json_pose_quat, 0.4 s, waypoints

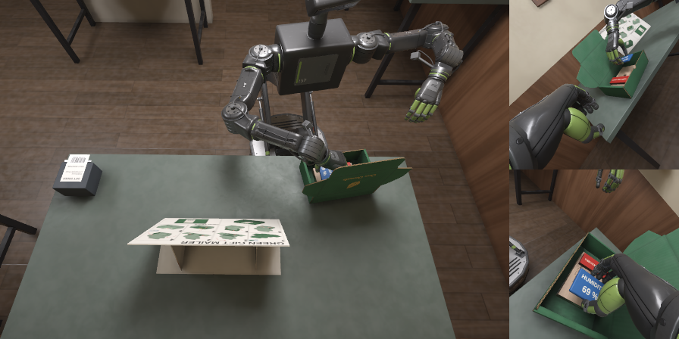R 516 -57 883, -2 1 -100, 1 100 1, 51, tips 15 12 124, 21 77 125, 4 78 125, -13 76 122, -27 74 109. L 385 286 955, 25 -22 -94, -72 61 -34, 31, tips 15 -24 124, 21 -70 125, 4 -70 125, -13 -70 121, -27 -72 109. Base. Camera 924 -408 1763, -45 9 -89, 18 98 1
{"right": {"position": [0.516, -0.057, 0.883], "rotation": [0.009, -0.005, -1.000, -0.003], "gripper": 0.051, "thumb": [0.015, 0.012, 0.124], "index": [0.021, 0.077, 0.125], "middle": [0.004, 0.078, 0.125], "ring": [-0.013, 0.076, 0.122], "little": [-0.027, 0.074, 0.109]}, "left": {"position": [0.385, 0.286, 0.955], "rotation": [0.070, -0.415, 0.894, -0.156], "gripper": 0.031, "thumb": [0.015, -0.024, 0.124], "index": [0.021, -0.070, 0.125], "middle": [0.004, -0.070, 0.125], "ring": [-0.013, -0.070, 0.121], "little": [-0.027, -0.072, 0.109]}, "base": [0.000, 0.000, 0.000]}

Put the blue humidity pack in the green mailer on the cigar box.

{"right": {"position": [0.522, -0.054, 0.831], "rotation": [0.007, -0.005, -1.000, -0.003], "gripper": 0.036, "thumb": [0.015, 0.025, 0.123], "index": [0.021, 0.071, 0.125], "middle": [0.004, 0.074, 0.124], "ring": [-0.013, 0.075, 0.121], "little": [-0.028, 0.074, 0.109]}}
